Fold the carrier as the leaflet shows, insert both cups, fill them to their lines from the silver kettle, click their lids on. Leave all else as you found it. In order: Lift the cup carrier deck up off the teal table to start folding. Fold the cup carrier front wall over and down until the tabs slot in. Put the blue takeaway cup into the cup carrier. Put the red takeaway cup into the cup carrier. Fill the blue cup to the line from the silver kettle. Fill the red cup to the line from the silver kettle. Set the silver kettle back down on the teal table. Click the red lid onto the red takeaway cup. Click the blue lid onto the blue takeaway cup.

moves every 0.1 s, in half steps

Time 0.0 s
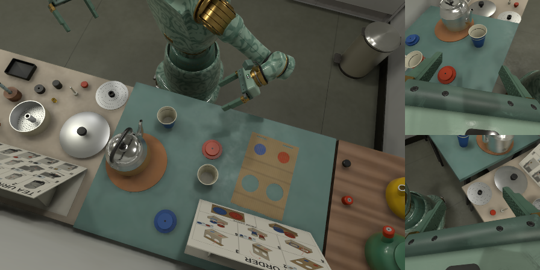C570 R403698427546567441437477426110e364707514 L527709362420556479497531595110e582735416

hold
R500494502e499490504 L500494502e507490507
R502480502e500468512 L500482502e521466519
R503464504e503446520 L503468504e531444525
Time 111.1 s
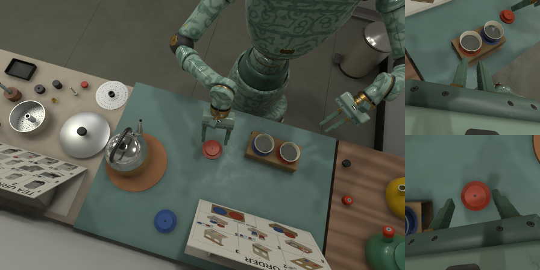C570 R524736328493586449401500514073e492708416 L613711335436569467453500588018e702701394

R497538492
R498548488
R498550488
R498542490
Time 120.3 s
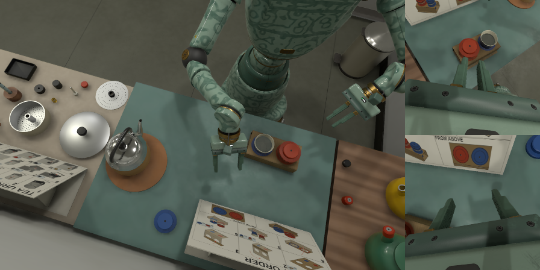C570 R531724299505580440400500493072e504702396 L613698335437570466453500588018e702695389

R396528469502530500500
R396530469502530500500
R400536472504530499500
R411538476506528501500
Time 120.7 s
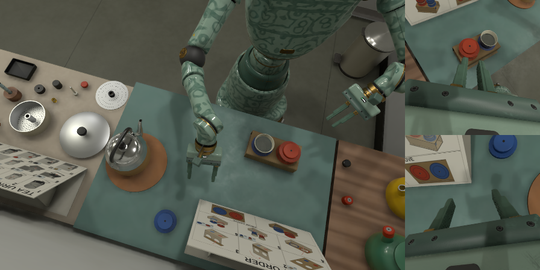C570 R509731293492582443401501514072e502699395 L613698335437570466453500588018e702695389

R436532482504522501500
R462524490502516500500
R483512497502508500500
hold
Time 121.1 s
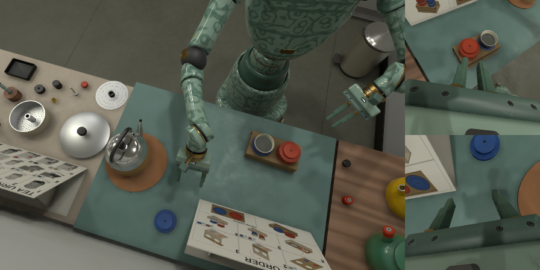C570 R501735291487583446403500524072e503697392 L613698335437570466453500588018e702695389

hold
hold
hold
R502498500
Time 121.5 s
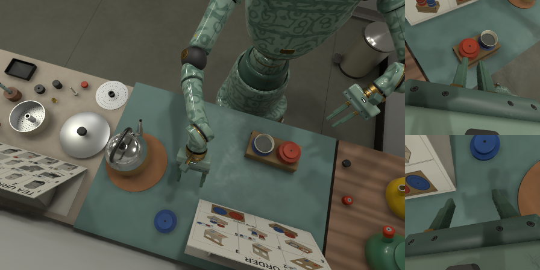C570 R501735291487583446403500524072e503697392 L613698335437570466453500588018e702695389

hold
hold
hold
B501499500
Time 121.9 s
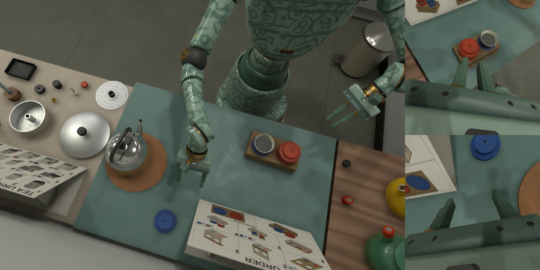C570 R501735290487583446403500524072e503697392 L613698335437570466453500588018e702695389

B504497500
B507495500
B511492500
B515490501
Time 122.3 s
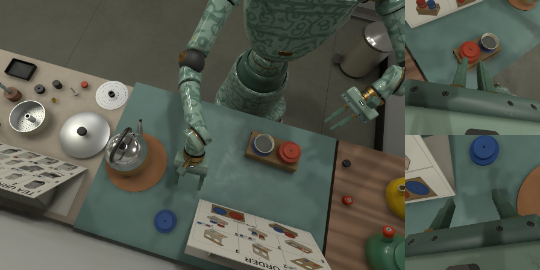C570 R499735287487583446403500524072e501697389 L610698332437570466453500588018e699695386

B518487501
B520485501
B522484501
B523484501
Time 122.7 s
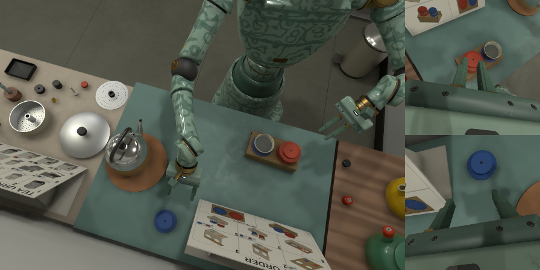C570 R492735278487583446403500523072e495697381 L604698323437570466452500588018e693695378

B524483501
B524483501
B522484500
B520485500
